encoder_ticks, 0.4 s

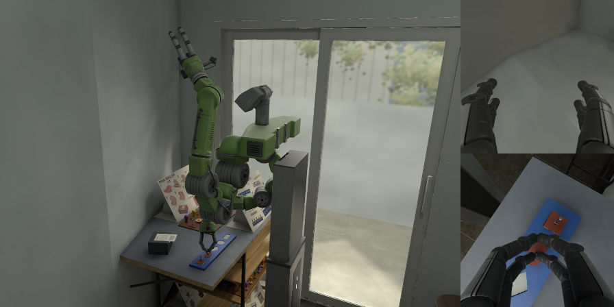R joints -16 -42 71 57 59 -112 21, 318 -28 58, -21 34 -92, 85 53 0, 0, tips 18 -6 146, 18 7 146, -18 8 147, -18 -10 147. L joints 85 47 86 63 -99 51 -135, 262 287 1102, 66 -31 68, 26 -76 -60, 126, tips 18 74 147, 18 -74 147, -18 -74 147, -18 74 147. Torso joints 817. Base. Camera -499 1479 1099, 40 -87 -28, -91 -42 2
1864,1568,2854,2697,2720,771,2282,0,18,-6,146,18,7,146,-18,8,147,-18,-10,147,3016,2584,3030,2768,917,2625,510,126,18,74,147,18,-74,147,-18,-74,147,-18,74,147,817,0,0,2048

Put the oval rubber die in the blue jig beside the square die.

1863,1569,2853,2696,2719,772,2281,7,18,-14,146,18,14,146,-18,13,146,-18,-14,146,3015,2584,3030,2768,917,2625,510,126,18,74,147,18,-74,147,-18,-74,147,-18,74,147,817,0,0,2048
